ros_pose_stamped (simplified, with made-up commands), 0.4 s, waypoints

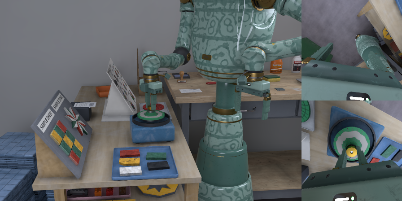R 396 -90 145, 0 0 -100, -5 100 0, 29. L 280 373 221, 0 0 -100, 0 -100 0, 110. Base. Camera 1246 1111 622, -55 -78 -29, -81 58 -1
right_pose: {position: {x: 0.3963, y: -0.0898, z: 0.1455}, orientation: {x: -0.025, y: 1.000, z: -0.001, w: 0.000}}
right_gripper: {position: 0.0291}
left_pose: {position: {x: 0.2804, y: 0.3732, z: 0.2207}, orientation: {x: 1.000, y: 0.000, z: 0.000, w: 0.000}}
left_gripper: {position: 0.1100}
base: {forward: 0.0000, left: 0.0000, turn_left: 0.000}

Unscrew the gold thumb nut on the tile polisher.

right_pose: {position: {x: 0.3961, y: -0.0900, z: 0.1449}, orientation: {x: -0.362, y: 0.932, z: -0.001, w: 0.001}}
right_gripper: {position: 0.0006}
left_pose: {position: {x: 0.2808, y: 0.3730, z: 0.2209}, orientation: {x: 1.000, y: 0.000, z: 0.000, w: 0.000}}
base: {forward: 0.0000, left: 0.0001, turn_left: 0.000}
